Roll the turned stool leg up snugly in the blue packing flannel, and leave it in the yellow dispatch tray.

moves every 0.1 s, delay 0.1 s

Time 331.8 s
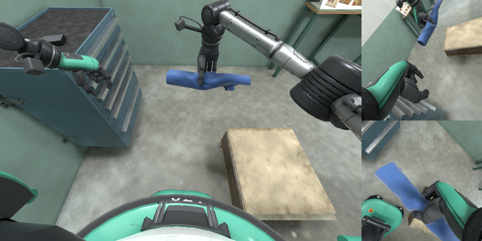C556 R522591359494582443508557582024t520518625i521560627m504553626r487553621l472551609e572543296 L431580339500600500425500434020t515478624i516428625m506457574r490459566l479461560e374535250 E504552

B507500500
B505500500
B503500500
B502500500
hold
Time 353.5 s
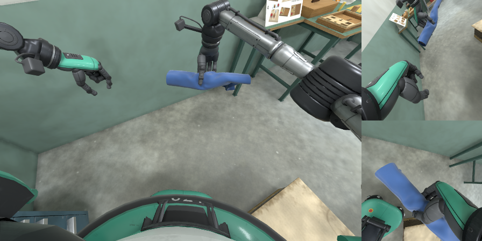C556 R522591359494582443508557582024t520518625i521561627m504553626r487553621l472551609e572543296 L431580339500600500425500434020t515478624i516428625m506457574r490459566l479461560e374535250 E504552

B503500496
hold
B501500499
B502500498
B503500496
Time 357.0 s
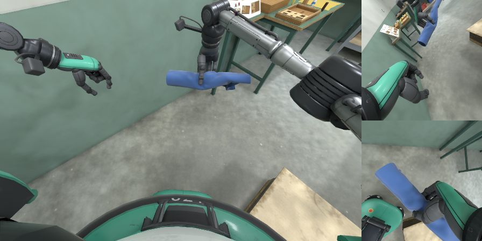C556 R522591359495582443508557582023t519519625i521561627m504553626r487553621l472551609e572543296 L431580339500600500425500434020t515478624i516428625m506457574r490459566l479461560e374535250 E504552

B510500488
B509500488
B509500489
B508500491
B506500492
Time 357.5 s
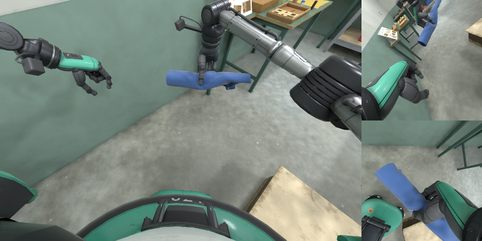C556 R522591359494582443508557582023t519519625i521561627m504553626r487553621l472551609e572543296 L431580339500600500425500434020t515478624i516428625m506457574r490459566l479461560e374535250 E504552

B505500494
B504500495
hold
hold
B501500499
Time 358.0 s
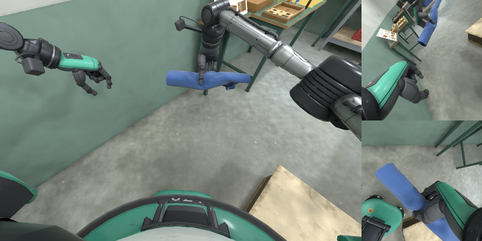C556 R522591359494582443508557582023t519519625i521561627m504553626r487553621l472551609e572543296 L431580339500600500425500434020t515478624i516428625m506457574r490459566l479461560e374535250 E504552

B503500497
B504500495
B505500493
B507500492
B508500491
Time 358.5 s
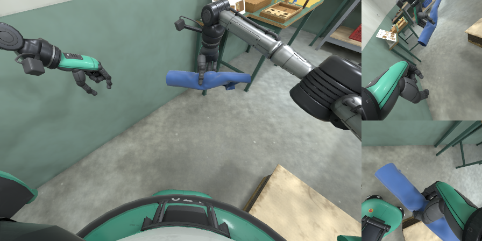C556 R522591359495582443508557582023t519519625i521561627m504553626r487553621l472551609e572543296 L431580339500600500425500434020t515478624i516428625m506457574r490459566l479461560e374535250 E504552

B509500489
B509500488
B510500488
B510500488
B511500487
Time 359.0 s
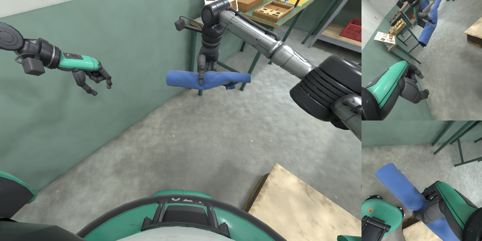C556 R522591359495582443508557582023t519519625i521561627m504553626r487553621l472551609e572543296 L431580339500600500425500434020t515478624i516428625m506457574r490459566l479461560e374535250 E504552

B510500487
B510500488
B509500489
B508500490
B507500491
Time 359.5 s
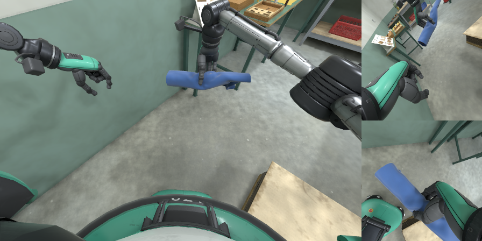C556 R522591359494582443508557582023t519519625i521561627m504553626r487553621l472551609e572543296 L431580339500600500425500434020t515478624i516428625m506457574r490459566l479461560e374535250 E504552

B506500493
B505500494
B503500496
B502500498
hold
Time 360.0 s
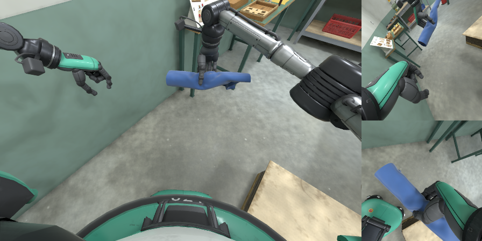C556 R522591359494582443508557582023t519519625i521561627m504553626r487553621l472551609e572543296 L431580339500600500425500434020t515478624i516428625m506457574r490459566l479461560e374535250 E504552

B502500498
B503500496
B504500494
B506500493
B507500492
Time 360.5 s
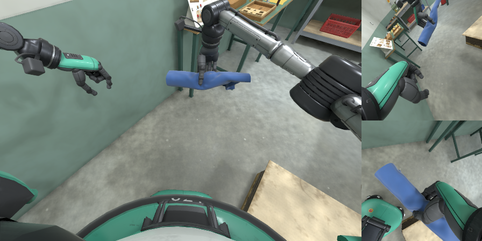C556 R522591359495582443508557582023t519519625i521561627m504553626r487553621l472551609e572543296 L431580339500600500425500434020t515478624i516428625m506457574r490459566l479461560e374535250 E504552

B508500490
B509500488
B510500488
B510500488
B510500487
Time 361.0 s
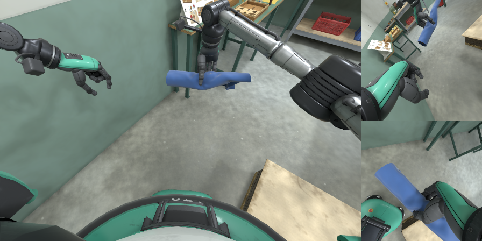C556 R522591359495582443508557582023t519519625i521561627m504553626r487553621l472551609e572543296 L431580339500600500425500434020t515478624i516428625m506457574r490459566l479461560e374535250 E504552

B510500487
B510500488
B510500489
B509500489
B508500490
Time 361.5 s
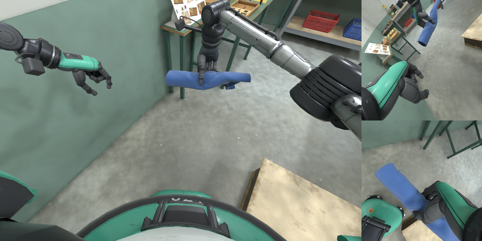C556 R522591359494582443508557582023t519519625i521561627m504553626r487553621l472551609e572543296 L431580339500600500425500434020t515478624i516428625m506457574r490459566l479461560e374535250 E504552

B507500492
B506500494
B504500495
hold
B501500499
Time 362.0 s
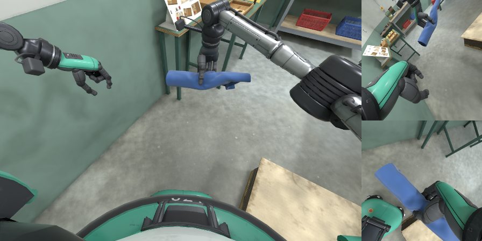C556 R522591359494582443508557582023t519519625i521561627m504553626r487553621l472551609e572543296 L431580339500600500425500434020t515478624i516428625m506457574r490459566l479461560e374535250 E504552

B501500499
B501500498
B502500497
B504500495
B505500494
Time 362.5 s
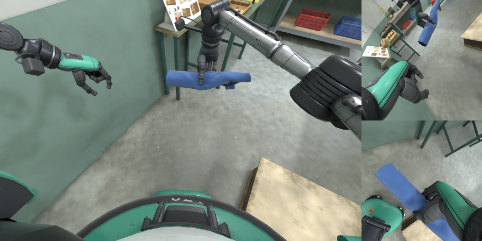C556 R522591359495582443508557582023t519519625i521561627m504553626r487553621l472551609e572543297 L431580339500600500425500434020t515478624i516428625m506457574r490459566l479461560e374535250 E504552

B505500494
B506500492
B508500491
B509500490
B509500489
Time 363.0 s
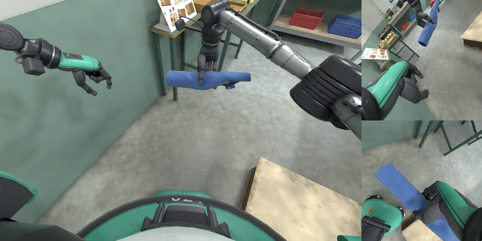C556 R522591359495582443508557582023t519519625i521561627m504553626r487553621l472551609e572543297 L431580339500600500425500434020t515478624i516428625m506457574r490459566l479461560e374535250 E504552

B510500487
B511500486
B512500486
B512500485
B513500484
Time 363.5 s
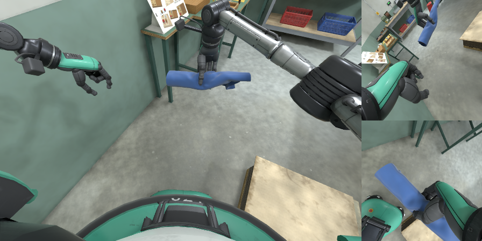C556 R522591359495582443508557582023t519519625i521561627m504553626r487553621l472551609e572543297 L431580339500600500425500434020t515478624i516428625m506457574r490459566l479461560e374535250 E504552

B514500483
B515499482
B515499481
B515500481
B516500481
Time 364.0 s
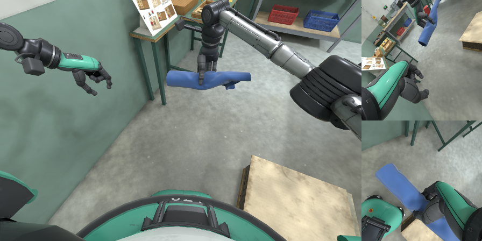C556 R522591359495582443508557582023t519519625i521561627m504553626r487553621l472551609e572543296 L431580339500600500425500434020t515478624i516428625m506457574r490459566l479461560e374535250 E504552

B517500480
B517500479
B517500479
B517500479
B517500478
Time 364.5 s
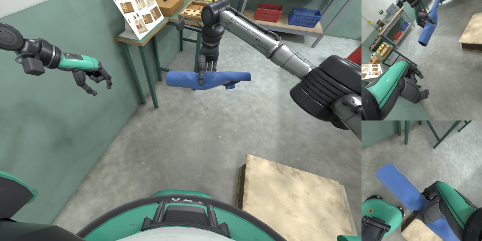C556 R522591359495582443508557582023t519519625i521561627m504553626r487553621l472551609e572543296 L431580339500600500425500434020t515478624i516428625m506457574r490459566l479461560e374535250 E504552

B518500478
B518500479
B518499479
B518499478
B518500478
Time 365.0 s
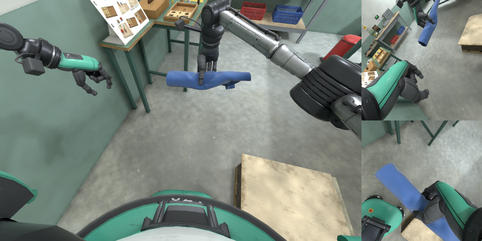C556 R523591359495582443508557582023t519519625i521561627m504553626r487553621l472551609e572543296 L431580339500600500425500434020t515478624i516428625m506457574r490459566l479461560e375535250 E504552

B517500478
B517500479
B517500480
B516500480
B516500480
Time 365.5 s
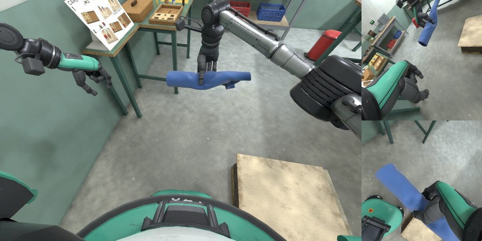C556 R522591359495582443508557582023t519519625i521561627m504553626r488553621l472551609e572543296 L431580339500600500425500434020t515478624i516428625m506457574r490459566l479461560e374535250 E504552

B516500480
B516500481
Rt498522496 B515500482
B514500483
B513499483
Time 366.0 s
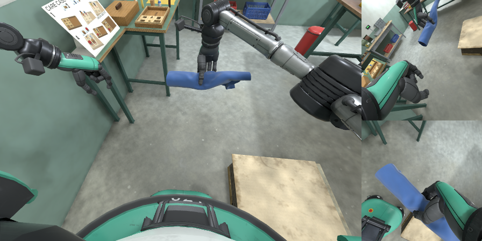C556 R522591359494582443508557582023t519519625i521561627m504553626r488553621l472551609e572543296 L431580339500600500425500434020t515478624i516428625m506457574r490459566l479461560e374535250 E504552

B513499484
B512500485
B511500486
B510500487
B510500489
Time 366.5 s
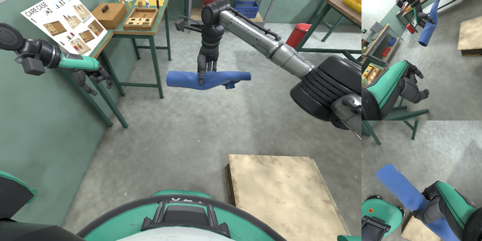C556 R522591359494582443508557582023t519519625i521561627m504553626r488553621l472551609e572543296 L431580339500600500425500434020t515478624i516428625m506457574r490459566l479461560e374535250 E504552

B509500490
B508500490
B507500491
B506500493
B505500494
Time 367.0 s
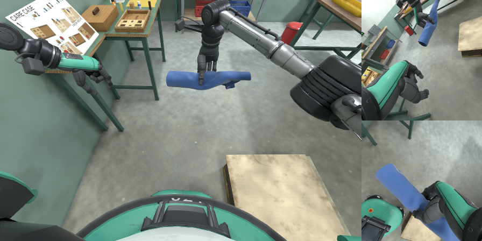C556 R522591359494582443508557582023t519519625i521561627m504553626r488553621l472551609e572543296 L431580339500600500425500434020t515478624i516428625m506457574r490459566l479461560e374535250 E504552

B504500495
B503500496
hold
hold
hold
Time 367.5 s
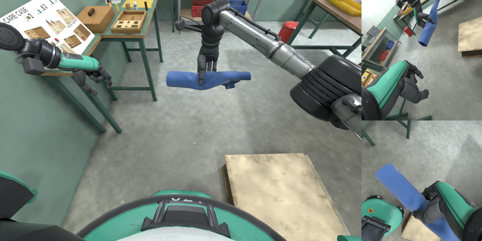C556 R522591359494582443508557582023t519519625i521561627m504553626r488553621l472551609e572543296 L431580339500600500425500434020t515478624i516428625m506457574r490459566l479461560e374535250 E504552

hold
hold
hold
R500499500501500502500
R501499499502500505500
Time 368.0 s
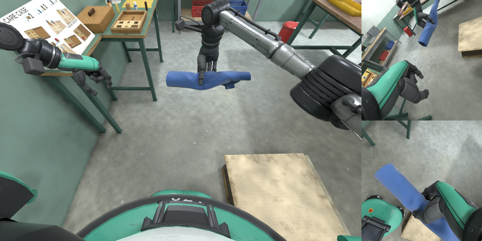C556 R522591359494582443508557582023t519519625i521561627m504553626r488553621l472551609e572543296 L431580339500600500425500434020t515478624i516428625m506457574r490459566l479461560e374535250 E504552

R502499499502500509500
R502499499503500511500
R501499499503500513500
R502499499503500512500
R502499499503500510500
